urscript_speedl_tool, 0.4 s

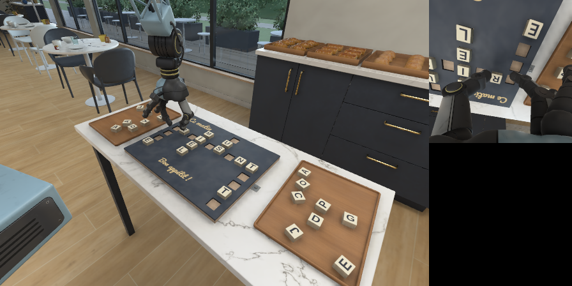R -141 408 699, 1 100 0, -87 1 50, 38, tips 0 -31 176, 30 124 157, 0 30 179, -30 118 162. Camera 485, 1 58 81, 100 -1 0

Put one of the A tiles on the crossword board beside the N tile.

speedl(in_tool([0.031, 0.275, 0.001, -0.01, 0.00, -0.60]), a=5)
rq_move(191)
set_thumb([0.000, 0.000, 0.000])
set_index([0.000, 0.000, 0.000])
set_middle([0.000, 0.000, 0.000])
set_ring([0.000, -0.003, 0.003])
